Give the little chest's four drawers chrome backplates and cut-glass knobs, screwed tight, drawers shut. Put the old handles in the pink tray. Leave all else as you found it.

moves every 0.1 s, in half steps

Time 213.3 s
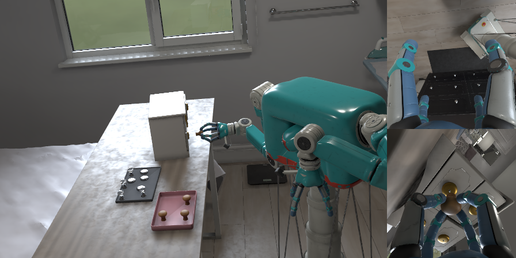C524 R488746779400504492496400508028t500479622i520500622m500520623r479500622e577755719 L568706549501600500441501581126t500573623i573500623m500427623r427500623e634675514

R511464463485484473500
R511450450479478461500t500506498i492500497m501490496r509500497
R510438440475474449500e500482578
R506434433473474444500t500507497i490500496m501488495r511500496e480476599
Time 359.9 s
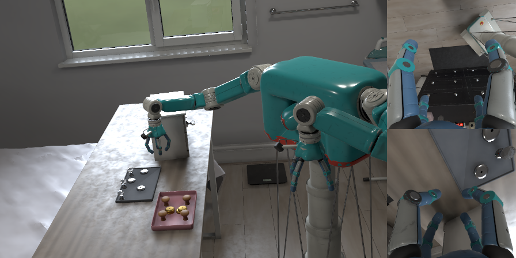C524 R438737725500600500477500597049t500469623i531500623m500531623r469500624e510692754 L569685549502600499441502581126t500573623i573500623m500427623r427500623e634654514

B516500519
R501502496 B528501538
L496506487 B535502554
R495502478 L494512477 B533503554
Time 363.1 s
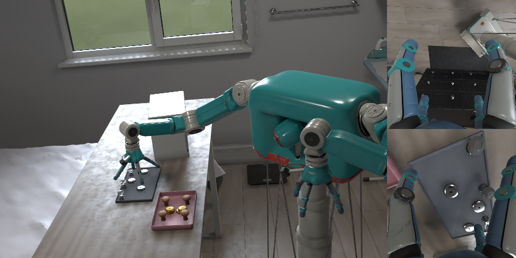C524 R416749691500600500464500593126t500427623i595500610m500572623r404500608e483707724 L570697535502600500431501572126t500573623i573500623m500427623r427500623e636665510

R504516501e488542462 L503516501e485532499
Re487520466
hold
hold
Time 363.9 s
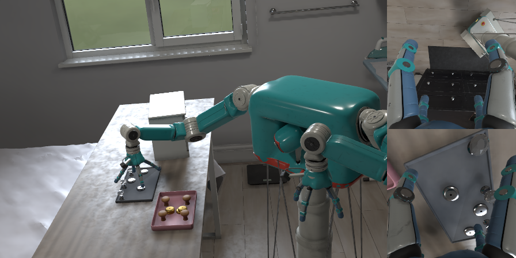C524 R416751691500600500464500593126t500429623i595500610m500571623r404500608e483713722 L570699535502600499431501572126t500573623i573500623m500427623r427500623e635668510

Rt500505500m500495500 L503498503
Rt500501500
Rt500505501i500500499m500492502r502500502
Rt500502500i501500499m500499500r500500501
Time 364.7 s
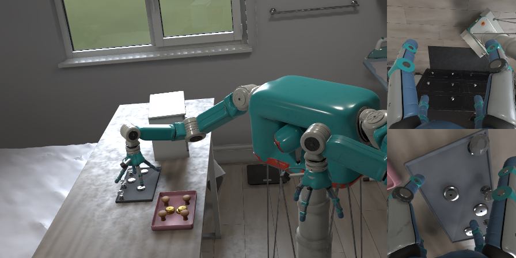C524 R416751691500600500464500593107t500438624i593500611m500559625r407500611e483713722 L570699535502600500431501572126t500573623i573500623m500427623r427500623e635668510

R505498503t500498499i504500497m500504499r496500496
Rm500502499
Rt500500499m500500499
Rt500506500i500500499m500492500r497500497
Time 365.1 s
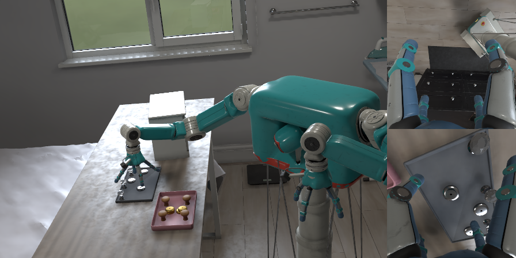C524 R416751691500600500464500593109t500438623i595500609m500560624r408500612e483713723 L570699535502600500431501572126t500573623i573500623m500427623r427500623e635668510

R504496501500500500500t500504500i501500499m500497500r496500496
Rt500501500m500500499
Rt500501500i501500499m500498500
R505498503t500505500i498500502m500492500r497500497
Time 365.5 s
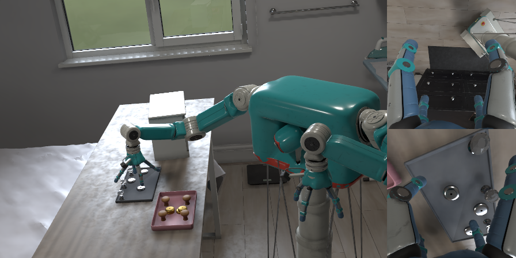C524 R416751691500600500464500593102t500441623i596500608m500557623r408500612e483713723 L570699535502600500431501572126t500573623i573500623m500427623r427500623e635668510

Rt500504500i500500501m500498500r496500496
Rm500496500
R505496503t500501500m500502500r497500497
Rt500499500m500499500r495500496
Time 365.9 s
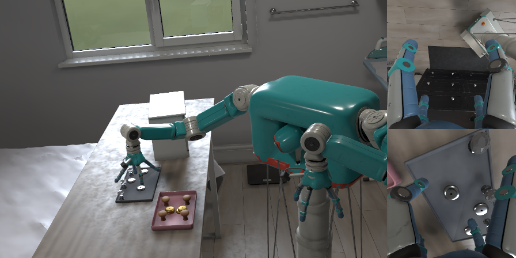C524 R416751691500600500464500593094t500445623i595500610m500552623r408500612e483713723 L570699535502600500431501572126t500573623i573500623m500427623r427500623e635668510

Rt500499500i501500499m500498500
Rt500504500i500500499m500492500r497500497
Rt500504500i502500498m500499500r497500497
Rt500506500i501500499m500495500r499500499
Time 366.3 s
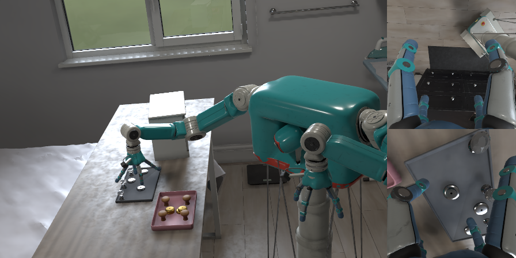C524 R417751691500600500464500593087t500448624i593500611m500548623r406500611e483713724 L570700535502600500431501572126t500573623i573500623m500427623r427500623e635668510

Rt500503500i503500497m500501500r497500497
R505498503t500501500m500496500r497500498e485488486
Rt500505500i501500499m500490499r499500499e486486488
Rt500500499i503500497m500497500r498500498
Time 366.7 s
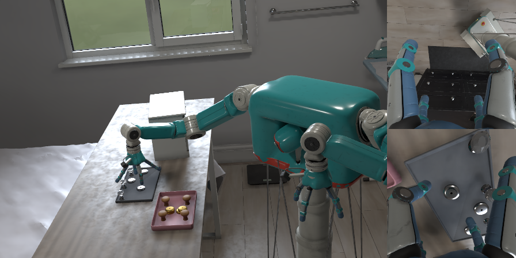C524 R417751691500600500464500593081t500451624i593500611m500545623r405500610e483711725 L570699535502600499431501572126t500573623i573500623m500427623r427500623e635668510

Rt500505499i502500498m500492499r500500499
R505496503t500499500i503500497m500499500r498500498
Rt500504500i503500498m500494499r500500501
R505496503t500504500i504500497m500503500r498500499
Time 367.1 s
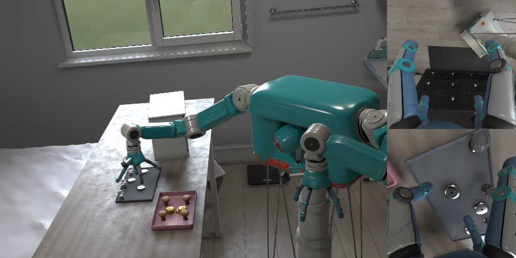C524 R417751692500600500464500593073t500453623i593500612m500540623r404500609e483711725 L570700535502600500431501572126t500573623i573500623m500427623r427500623e635668510

Rt500505499m500501498
R505496503t500501500m500501499
Rt500505500i500500499m500493498r501500501
Rt500501499i501500499m500500499r500500499
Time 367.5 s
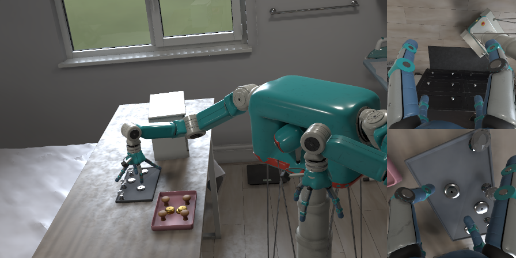C524 R417750692500600500464500593069t500457623i595500610m500539621r404500609e483711725 L570700535502600500431501572126t500573623i573500623m500427623r427500623e635668510

Rt500502500m500499500
Rt500504499i501500499m500496499r501500500e484490484
R505498503t500503497i503500497m500500498r498500498
Rt500502499i502500498m500497499r497500498
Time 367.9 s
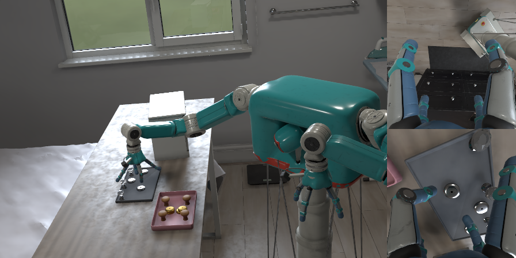C524 R417750692500600500464500593061t500462622i593500611m500536620r408500612e483710726 L570700535502600500431501572126t500573623i573500623m500427623r427500623e635668510

R503498501500500500500t500505499i501500499m500493498r499500499
Rt500499500i503500497m500501500r497500497
R504496501t500503499i502500498m500497499r499500499
R505496503t500498497i504500497m500503497r498500498
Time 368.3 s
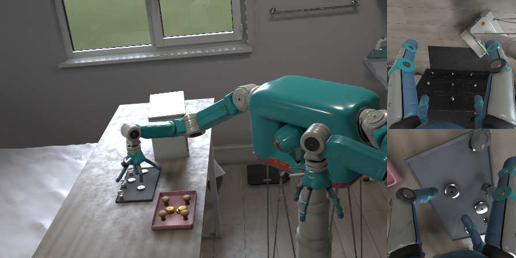C524 R417750692500600500464500593057t500464620i593500612m500534619r405500610e483710726 L570700535502600500431501572126t500573623i573500623m500427623r427500623e635668510

Rt500501497m500503500
Rt500502498i502500498m500497498r501500501
Rt500500498i502500498m500501498r499500499
Rt500501500i501500499m500498499
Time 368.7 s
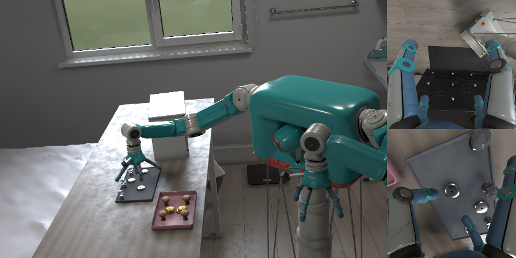C524 R417750692500600500464500593055t500465617i595500609m500533617r405500609e483710726 L570700535502600500431501572126t500573623i573500623m500427623r427500623e636668510

Rt500504499i498500502m500495498r502500502
Rt500499500i501500500m500500499r499500500
Rt500502499i498500501m500496499r502500502
R505496503t500498498i501500499m500502497r499500499
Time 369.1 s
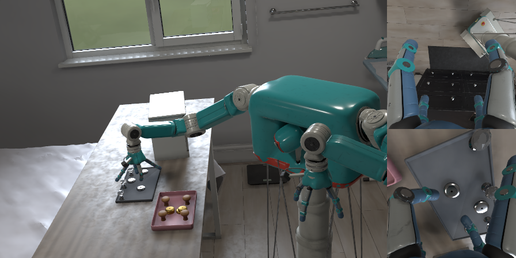C524 R417750692500600500464500593052t500466617i595500610m500532615r405500609e483710726 L570700535502600500431501572126t500573623i573500623m500427623r427500623e636668510

Rt500501498m500502500r499500499
Rt500503498i502500498m500497498r499500499
Rt500501498i503500497m500501499r498500498
Rt500502499i502500498m500497498
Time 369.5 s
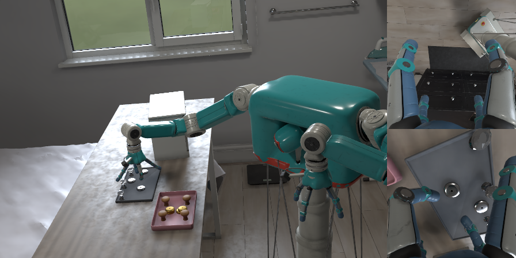C524 R417750692500600500464500593049t500468614i593500611m500531614r406500611e483710726 L570700535502600500431501572126t500573623i573500623m500427623r427500623e636668510

Rt500503498i500500499m500495497r501500500
R505498503t500502498i503500497m500499498r498500498
Rt500501499i503500497m500499499r498500498
Ri503500497m500502500r494500495
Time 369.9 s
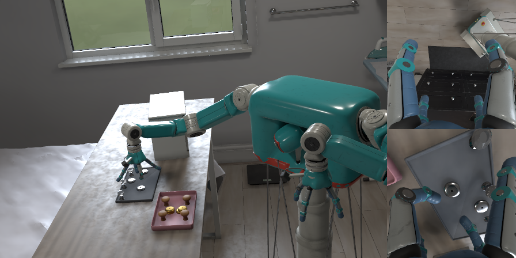C524 R417750692500600500464500593045t500470612i592500612m500529611r408500612e483710726 L570700535502600500431501572126t500573623i573500623m500427623r427500623e636668510

Rr497500497
Rt500500499i503500497r497500497
R505496503r497500498
Rr498500498
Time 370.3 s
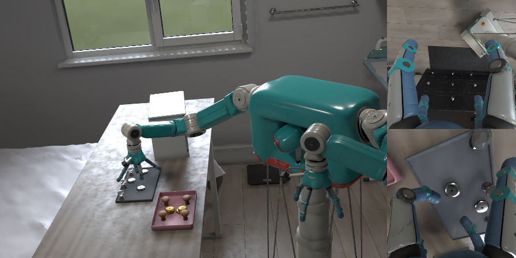C524 R417750692500600500464500593046t500470612i591500613m500530612r407500611e483710727 L570700535502600500431501572126t500573623i573500623m500427623r427500623e636668510

Rr497500497
hold
hold
hold
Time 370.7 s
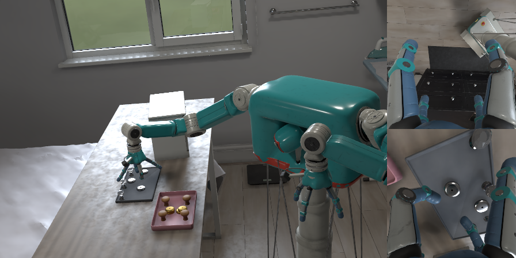C524 R417750692500600500464500593047t500470611i591500613m500530612r404500608e483710727 L570700535502600500431501572126t500573623i573500623m500427623r427500623e636668510

hold
R505496503
R505494503
hold
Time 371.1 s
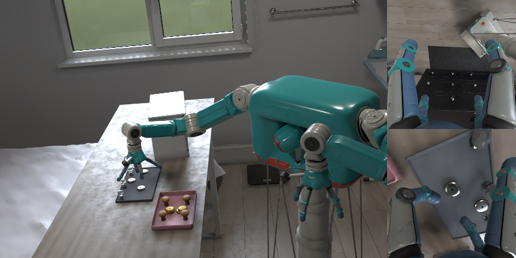C524 R418750693500600500464500593047t500470611i591500613m500530612r404500608e483710727 L570700535502600500431501572126t500573623i573500623m500427623r427500623e636668510

hold
hold
R502506499
R501518497
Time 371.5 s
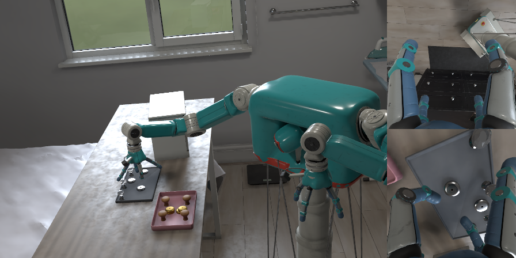C524 R418750693500600500464500593047t500470611i591500613m500530612r404500608e483710727 L570700535502600500431501572126t500573623i573500623m500427623r427500623e636668510

R501534496
R499544496
R501548497
R503544501
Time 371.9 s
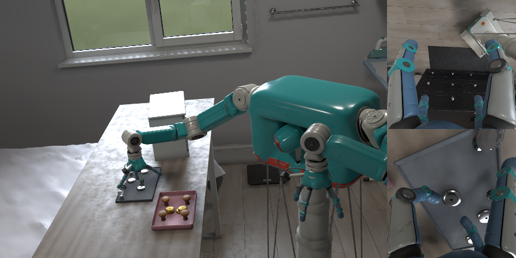C524 R417759692500600500464500593047t500470611i591500613m500530612r404500608e484713724 L570700535502600500431501572126t500573623i573500623m500427623r427500623e636668510

R505534503
R504522501
R504516501
R503514501
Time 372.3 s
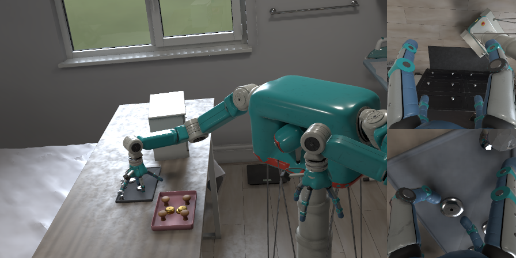C524 R417766692500600500464500593047t500470611i591500613m500530612r404500608e485715723 L570700535502600500431501572126t500573623i573500623m500427623r427500623e636668510

R503510501
R504506501
Ri504500496m500501500
Ri505500496
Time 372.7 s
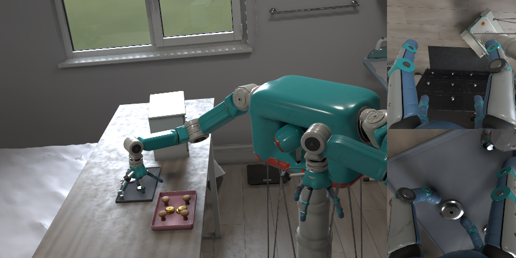C524 R417767692499600500464500593047t500470611i592500612m500530611r404500608e485716723 L570699535502600499431501572126t500573623i573500623m500427623r427500623e636668510

Ri505500495
Rt500499501i505500495
Rt500502501m500497501
Rt500510501i504500496m500489501
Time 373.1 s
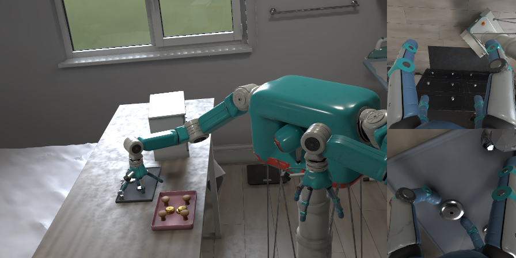C524 R417767691499600500464500593047t500470611i593500612m500530610r404500608e485716723 L570700535502600500431501572126t500573623i573500623m500427623r427500623e636668510

Ri504500497
Rt500511500m500488500
R505506503t500501499m500497498r501500501
Rt500506495i499500500m500489493r504500503
